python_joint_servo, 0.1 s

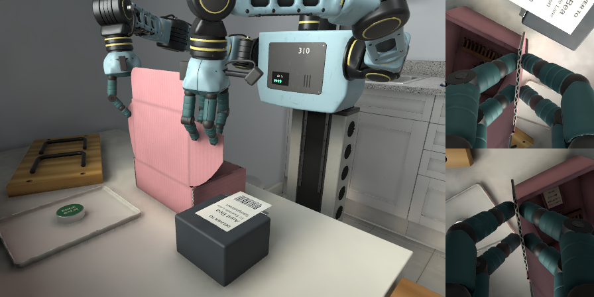R joints 104 23 -94 57 -74 95 61, 589 -145 193, -2 10 -99, -90 43 6, 2, tips 19 -10 132, 19 7 131, -19 11 132, -19 -6 132. L joints 115 17 -118 55 -53 86 57, 589 129 192, -2 -10 -99, 90 43 -6, 0, tips 19 7 131, 19 -7 131, -19 -9 131, -19 6 130. Torso joints 597. Base. Camera 936 524 348, -66 -67 -33, -71 70 0
right.servo_j([1.816, 0.396, -1.647, 1.001, -1.300, 1.663, 1.070])
right.gripper.move(0.002)
right.move_thumb(0.019, -0.010, 0.132)
right.move_index(0.019, 0.007, 0.131)
right.move_middle(-0.019, 0.011, 0.132)
right.move_ring(-0.019, -0.006, 0.132)
left.servo_j([2.011, 0.292, -2.065, 0.964, -0.932, 1.506, 0.999])
left.gripper.move(0.000)
left.move_thumb(0.019, 0.007, 0.131)
left.move_index(0.019, -0.007, 0.131)
left.move_middle(-0.019, -0.009, 0.131)
left.move_ring(-0.019, 0.006, 0.130)
torso.move(0.597)
base.move(0.000, 0.000, 0.000)

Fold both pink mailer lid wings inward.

right.servo_j([1.813, 0.462, -1.638, 1.102, -1.249, 1.620, 1.443])
right.gripper.move(0.000)
right.move_thumb(0.019, 0.000, 0.128)
right.move_index(0.019, -0.004, 0.126)
right.move_middle(-0.019, 0.000, 0.127)
right.move_ring(-0.019, 0.003, 0.127)
left.servo_j([2.055, 0.356, -2.097, 1.089, -0.865, 1.423, 1.356])
left.move_thumb(0.019, -0.002, 0.127)
left.move_index(0.019, 0.004, 0.125)
left.move_middle(-0.019, 0.006, 0.125)
left.move_ring(-0.019, -0.003, 0.125)
